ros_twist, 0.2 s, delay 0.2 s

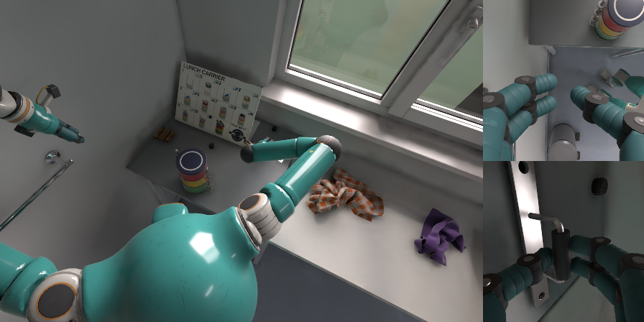R 399 -513 54, 38 -66 -65, 33 -56 76, 12, tips 0 -16 145, 12 13 146, -12 12 146. L 386 138 473, 22 -23 -95, -78 -62 -3, 12, tips 0 15 145, 12 -14 147, -12 -14 147. Base. Camera -151 -88 997, 47 -24 -85, -41 -91 4

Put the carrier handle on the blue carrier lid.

right_twist: {linear: {x: -0.051, y: 0.085, z: 0.153}, angular: {x: 0.00, y: 0.00, z: 0.00}}
right_gripper: {position: 0.000}
right_thumb: {thumb_x: 0.000, thumb_y: 0.000, thumb_z: 0.000}
right_index: {index_x: 0.000, index_y: 0.000, index_z: 0.000}
right_middle: {middle_x: 0.000, middle_y: 0.000, middle_z: 0.000}
left_twist: {linear: {x: 0.000, y: 0.000, z: 0.000}, angular: {x: 0.00, y: 0.00, z: 0.00}}
left_gripper: {position: 0.012}
left_thumb: {thumb_x: 0.000, thumb_y: 0.000, thumb_z: 0.000}
left_index: {index_x: 0.000, index_y: 0.000, index_z: 0.000}
left_middle: {middle_x: 0.000, middle_y: 0.000, middle_z: 0.000}
cmd_vel: {linear: {x: 0.000, y: 0.000}, angular: {z: 0.00}}
